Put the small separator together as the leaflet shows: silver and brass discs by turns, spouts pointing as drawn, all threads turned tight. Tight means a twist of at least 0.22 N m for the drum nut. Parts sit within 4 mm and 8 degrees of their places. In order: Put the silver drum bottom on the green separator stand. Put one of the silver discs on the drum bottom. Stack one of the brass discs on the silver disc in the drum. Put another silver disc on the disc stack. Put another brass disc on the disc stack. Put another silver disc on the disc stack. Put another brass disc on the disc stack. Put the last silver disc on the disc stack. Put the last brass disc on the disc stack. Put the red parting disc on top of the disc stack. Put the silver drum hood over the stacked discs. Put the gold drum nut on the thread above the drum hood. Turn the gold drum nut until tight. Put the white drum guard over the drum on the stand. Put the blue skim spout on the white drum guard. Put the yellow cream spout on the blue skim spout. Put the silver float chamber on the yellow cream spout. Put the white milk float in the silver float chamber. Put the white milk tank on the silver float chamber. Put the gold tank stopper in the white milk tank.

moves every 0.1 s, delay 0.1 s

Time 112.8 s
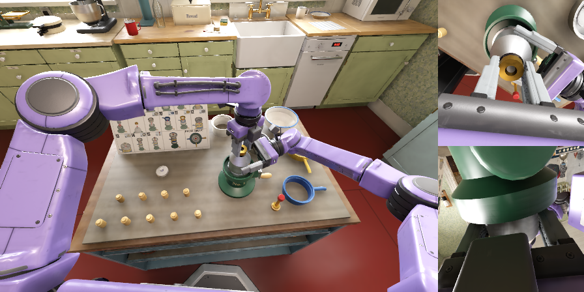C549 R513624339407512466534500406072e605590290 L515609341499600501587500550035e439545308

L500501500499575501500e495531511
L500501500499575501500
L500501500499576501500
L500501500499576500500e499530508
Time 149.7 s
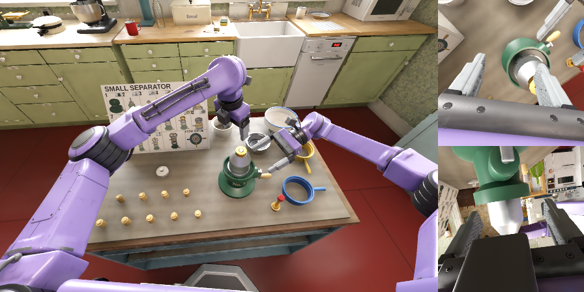C549 R536627343420548464541500409094e610580288 L510605359517597519574500432073e430578315

R548518491522491456460 L492537563523466487500e491535494
R548519491523491456469 L491538563524466488500e495530494
R547520491524491457500 L491539562525466490500e503526495
R543521493524491460500 L490539561526467493500e511522496
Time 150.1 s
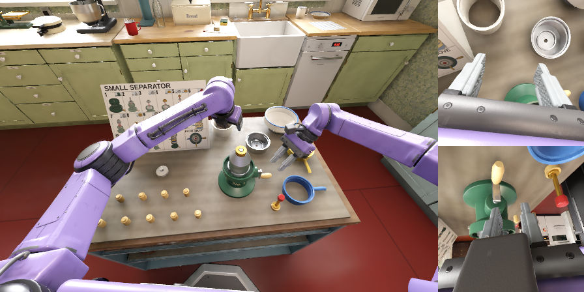C549 R551632340455585474550500413030e614568283 L507616379518586547593500464073e427589313

R539521495523492463500 L491538559526468495500e521518497
R530523496519493471500 L491535554523472497500e528515498
R522524497515495479500 L492532547520477499500
R513518498509496487500 L493528539514484500500
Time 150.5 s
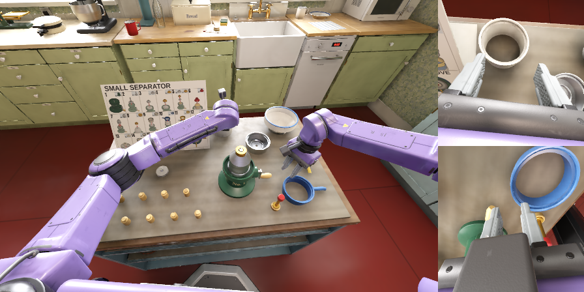C549 R563639339491599494557500418030e617562279 L504628398502570571600500498073e432595312

R506511499 L495524532510490501500
L497516522
L499509511503497500500
L500503504501499500500
